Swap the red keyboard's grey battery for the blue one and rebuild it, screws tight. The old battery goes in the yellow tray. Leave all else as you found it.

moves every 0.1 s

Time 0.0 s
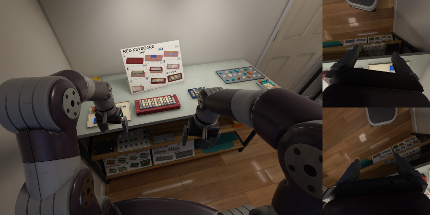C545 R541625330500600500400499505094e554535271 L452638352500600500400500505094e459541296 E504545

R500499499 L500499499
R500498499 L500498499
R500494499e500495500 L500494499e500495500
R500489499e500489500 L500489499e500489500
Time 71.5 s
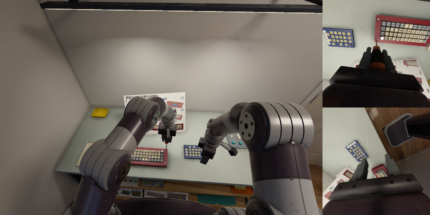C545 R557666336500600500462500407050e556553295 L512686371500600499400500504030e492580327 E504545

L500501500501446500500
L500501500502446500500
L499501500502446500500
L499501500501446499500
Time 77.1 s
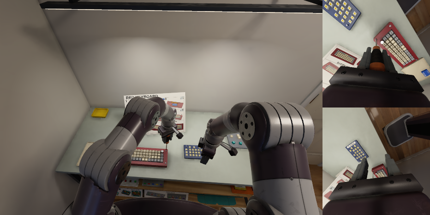C545 R557666336500600500462500407050e556553295 L512686371500600499420499439030e492580327 E504545

L499502500501442500500
L499502500501442500500
L499502499501442500500
L499502499501442500500
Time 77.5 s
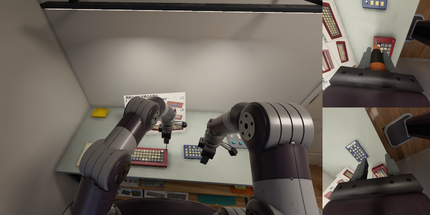C545 R557666336500600500462500407050e556553295 L512686371500600499495499400030e492580327 E504545

L499502499501442500500
L499502499501442500500
L499502499501446500500
L499502499501466500500
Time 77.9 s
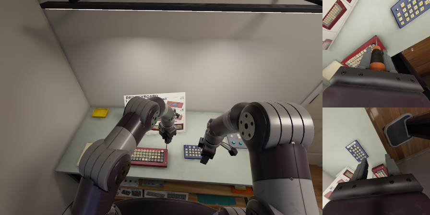C545 R557666336500600500462500407050e557553295 L512686371500600499572500430030e492580327 E504545

L499502499501487500500
hold
hold
L499497500
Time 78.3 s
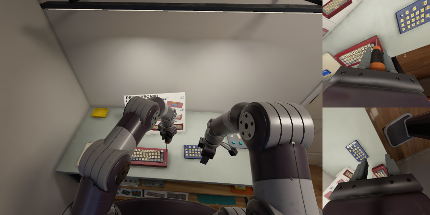C545 R557666336500600500462500407050e556553295 L512686371500600500579500439030e491580327 E504545

L499494500501504500500
L500493499500524500500
L500496498500545500500
L500498498500555500500
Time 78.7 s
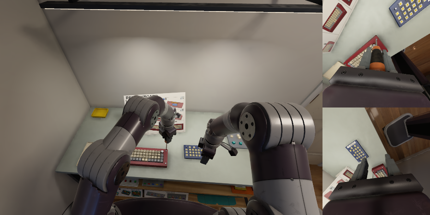C545 R557666336500600500462500407050e556553294 L512685371500600500552500415030e491579326 E504545

L500499498500557500500
L499499499500557500500
L499499499500557500500
L499499499500557500500
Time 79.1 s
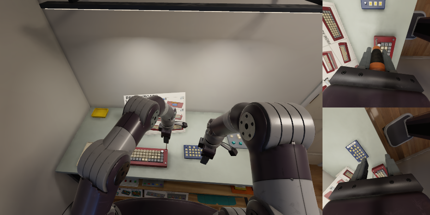C545 R557666336500600500462500407050e556553294 L512685371500600500468500405030e491579326 E504545

L499499499500557500500
L499499499500557500500
L500499499500557500500
L500499499500557500500
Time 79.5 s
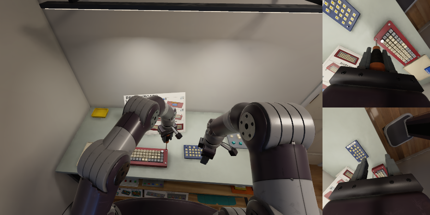C545 R557666336500600500462500407050e556553295 L512685371500600500407500464030e491579326 E504545

L499499499500557500500
L499499499500557500500
L499499498500557500500
L499499498500557500500
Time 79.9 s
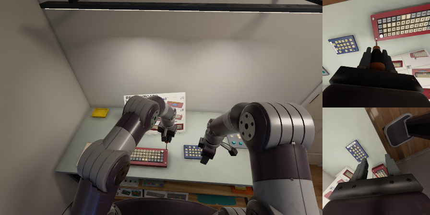C545 R557666336500600500462500407050e556553294 L512685371500600500412500548030e491578326 E504545

L499499499500557500500
L499499500500557500500
L499499499500557500500
L499499499500557500500
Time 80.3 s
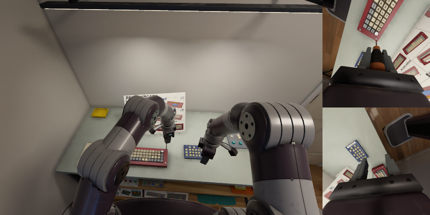C545 R557666336500600500462500407050e556553294 L512685371500600500480500598030e491579326 E504545

L499498499500557500500
L499498499501557500500
L500500499501553500500
L500504499500532500500
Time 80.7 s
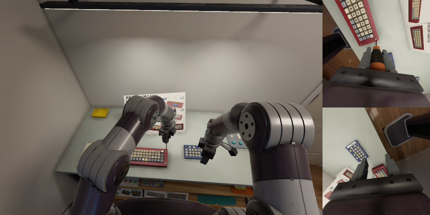C545 R557666336500600500462500407050e556553294 L512685371500600500561500580030e491579326 E504545

L499507499500507500500
L499505499500478500500
L499502499500454500500
L499502499501444500500
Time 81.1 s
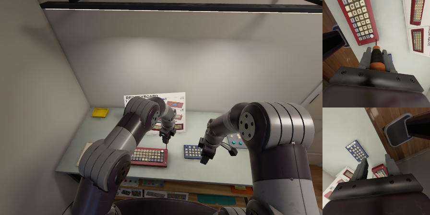C545 R557666336500600500462500407050e556553295 L512686371500600500538500592030e492580327 E504545

L499502499501442500500
L500502499500442500500
L500502500500442500500
L499502499501442500500
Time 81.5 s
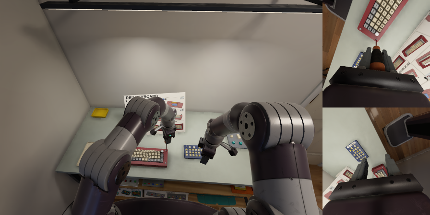C545 R557666336500600500462500407050e556553295 L512686371499600499454500589030e492580327 E504545

L499502499501442499500
L499502499501442499500
L500502500501442500500
L500502500501442500500
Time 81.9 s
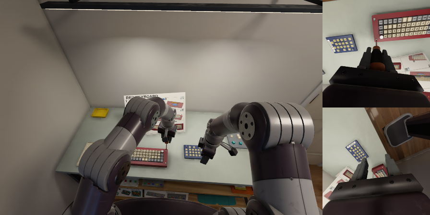C545 R557666336500600500462500407050e557553295 L512686371500600500402500522030e492580327 E504545

L499502500501442500500
L499502500501442500500
L499502500501442500500
L499502499501442500500
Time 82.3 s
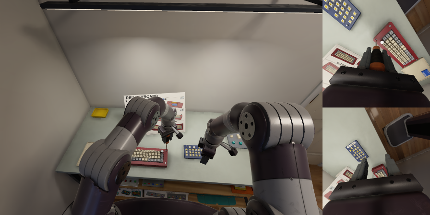C545 R557666336500600500462500407050e556553295 L512686371499600499420499440030e492580327 E504545

L499502499501442500500
L499502499501442500500
L499502499501441500500
L499502499501441500500
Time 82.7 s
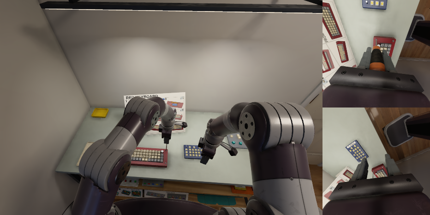C545 R557666336500600500462500407050e556553295 L512686371500600499495499400030e492580327 E504545

L499502499501442500500
L499502499501442500500
L499502499501446500500
L499502499501466500500
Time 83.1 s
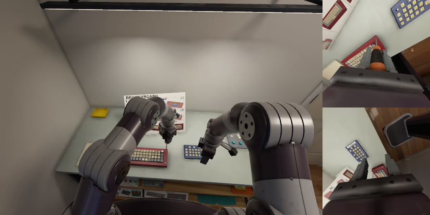C545 R557666336500600500462500407050e556553295 L512686371500600500572500431030e492580327 E504545

hold
hold
L499502500500499500500
hold
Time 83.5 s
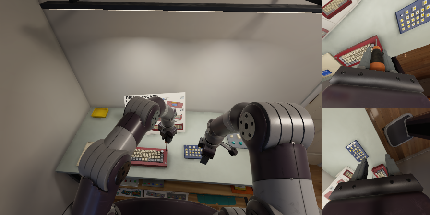C545 R557666336500600500462500407050e556553295 L512686371500600499579500438030e492580327 E504545

hold
L499497499
L499494499501504500500
L499493499501524500500
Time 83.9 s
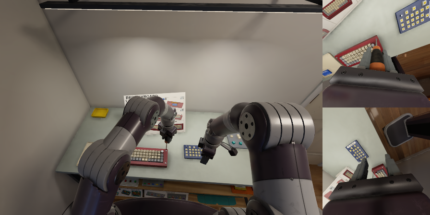C545 R557666336500600500462500407050e556553294 L512685371500600500577500436030e491579326 E504545

L500496498500545500500
L500498498500555500500
L499499499500557500500
L499499499500557500500
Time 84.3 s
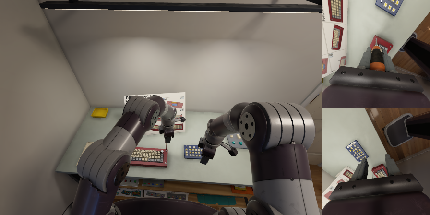C545 R557666336500600500462500407050e556553295 L512684371500600500511500401030e491578326 E504545

L499499499500557500500
L500499499500557500500
L500499498500556500500
L499499498500557500500
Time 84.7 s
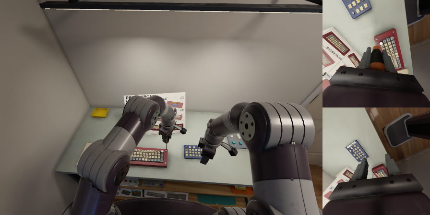C545 R557666336500600500462500407050e556553294 L512685371500600500431500427030e491578326 E504545

L499499499500557500500
L499499499500557500500
L499499499500557500500
L499499499500557500500
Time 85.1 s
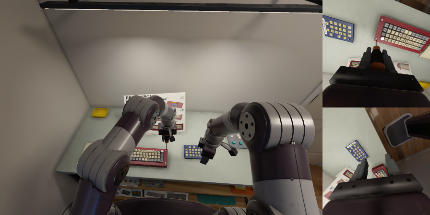C545 R557666336500600500462500407050e556553294 L512685371500600500400500506030e491578326 E504545

L499499499500557500500
L499499499500557500500
L499499499500557501500
L499499499500557501500
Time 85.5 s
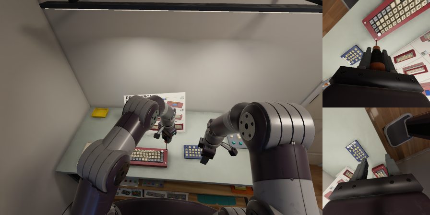C545 R557666336500600500462500407050e556553294 L512685371500600500441500580030e491578326 E504545

L500499499500557500500
L499499499500557500500
L499499499500557500500
L499499499500557500500
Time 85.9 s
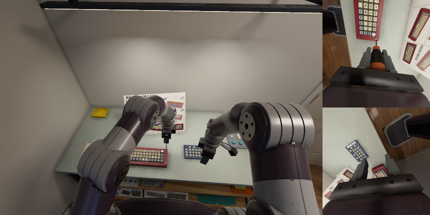C545 R557666336500600500462500407050e556553294 L512685371500600500524500597030e491579326 E504545

L499499499500553500500
L499503499500532500500
L500507499500507499500
L500505499500478499500
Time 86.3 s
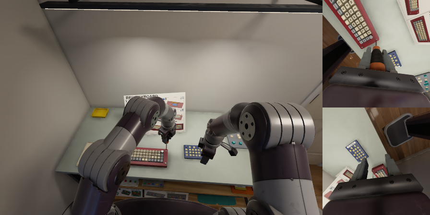C545 R557666336500600500462500407050e556553295 L512686371500600500566500575030e492580327 E504545

L499502499501454500500
L499502499501444500500
L500502499500442500500
L500502500500442500500
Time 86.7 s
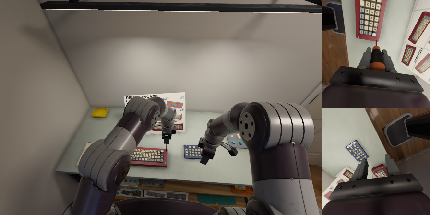C545 R557666336500600500462500407050e556553295 L512686371499600500496500600030e492580327 E504545

L499502499501442500500
L499502499501442499500
L499502499501442499500
L500502500501442500500
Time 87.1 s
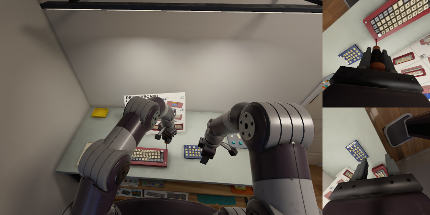C545 R557666337500600500462500407050e556553295 L512686371500600500421500561030e492580327 E504545

L500502500501442500500
L500502500501442500500
L499502500501442500500
L499502500501442499500
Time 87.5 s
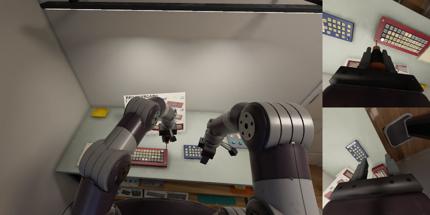C545 R557666336500600500462500407050e556553295 L512686371499600499402499479030e492580327 E504545

L499502500501442500500
L499502499501442500500
L499502499501442500500
L499502499501442500500
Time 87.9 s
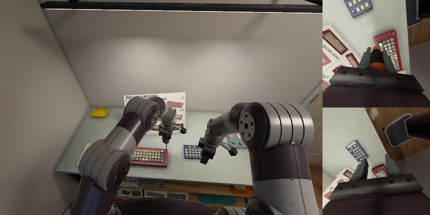C545 R557666336500600500462500407050e556553295 L512686371500600499453499412030e492580327 E504545

L499502500501441500500
L499502499501442500500
L499502499501442500500
L499502499501442500500
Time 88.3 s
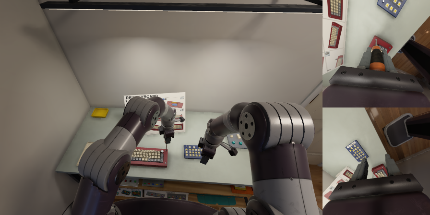C545 R557666336500600500462500407050e556553295 L512686371500600500538500407030e492580327 E504545

L499502500501446500500
L499502500500466500500
L499502499501487500500
hold
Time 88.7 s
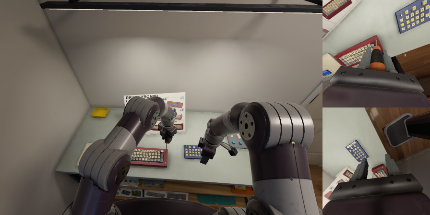C545 R557666336500600500462500407050e556553295 L512686371500600500579500438030e491580327 E504545

hold
L500497500
L500493500500504500500
L500493499500524500500
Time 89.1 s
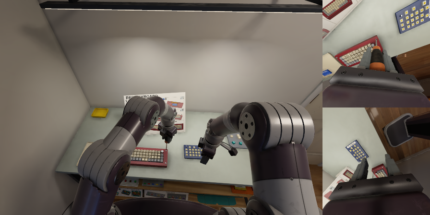C545 R557666336500600500462500407050e556553295 L512685371500600500577500436030e491579326 E504545

L499497498500545500500
L499499498500555500500
L499499499500557500500
L499499499500557500500
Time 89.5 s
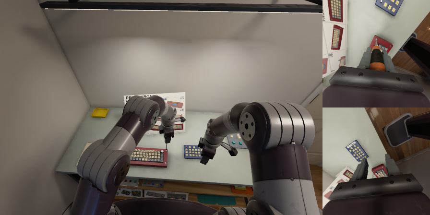C545 R557666336500600500462500407050e556553295 L512684371500600500511500401030e491579326 E504545

L500499499500557500500
L500499499500557500500
L499498498500557500500
L499498498500557500500
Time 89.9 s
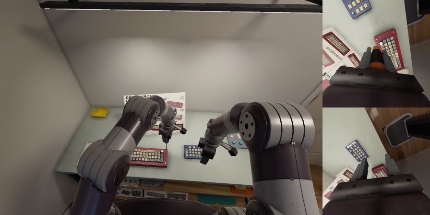C545 R557666336500600500462500407050e556553294 L512684371500600500431500428030e491578326 E504545

L499499499500557500500
L499500499500556500500
L499499499500556500500
L499499499500557500500
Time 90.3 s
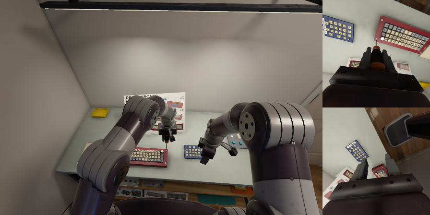C545 R557666336500600500462500407050e556553294 L512684371500600500400500506030e491578326 E504545

L499499499500557500500
L499499499500557500500
L499499499500557500500
L499499499500557500500
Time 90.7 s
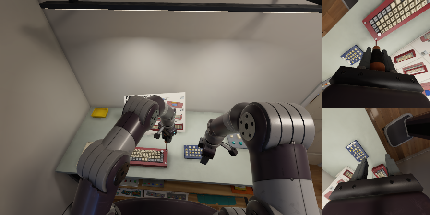C545 R557666336500600500462500407050e556553294 L512684371500600500440500580030e491578326 E504545

L499499499500557500500
L499498499500557500500
L499498499500557500500
L500499499501557500500
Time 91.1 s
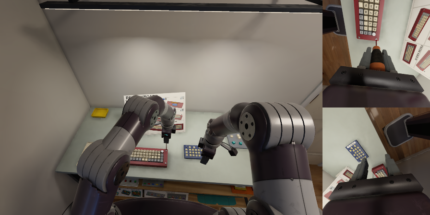C545 R557666336500600500462500407050e556553294 L512684371500600500523500597030e491578326 E504545

L500500499501553500500
L499503499500533500500
L499507499500508500500
L499505499500478500500
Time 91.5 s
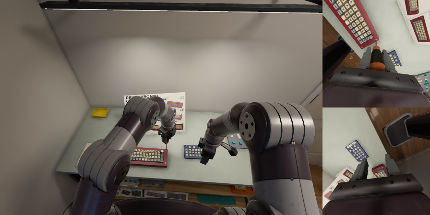C545 R557666336500600500462500407050e556553295 L512686371500600500567500575030e491580326 E504545

L499502499500454500500
L499502499500444500500
L499502499500442500500
L500502499500442500500
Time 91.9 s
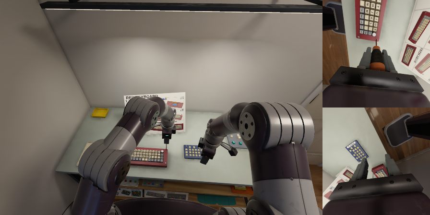C545 R557666336500600500462500407050e556553295 L512686371500600500496500600030e491580327 E504545

L500502499501442500500
L499502499501442500500
L499502499501442499500
L499502500501442500500
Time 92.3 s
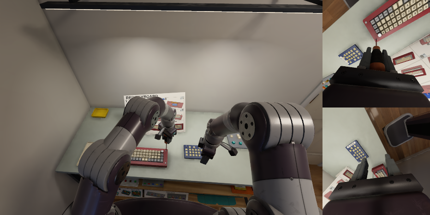C545 R557666336500600500462500407050e556553295 L512686371500600500421500561030e492580327 E504545

L500502500500442500500
L499502500501442500500
L499502499501442500500
L499502499501441500500
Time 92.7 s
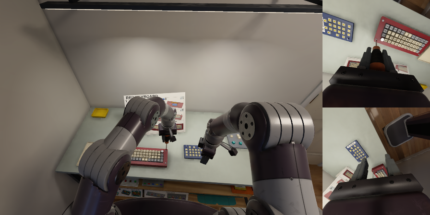C545 R557666336500600500462500407050e556553295 L512686371500600499402500479030e492580327 E504545

L499502499501441500500
L499502499501442500500
L499502500501442500500
L499502500501442500500
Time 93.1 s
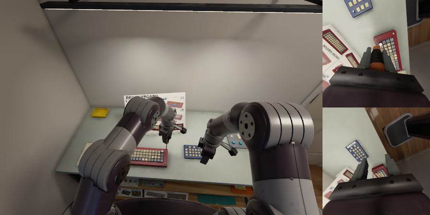C545 R557666336500600500462500407050e556553295 L512686371500600499454499411030e492580327 E504545

L499502499501442500500
L499502499501442500500
L499502499501442500500
L499502499501442500500
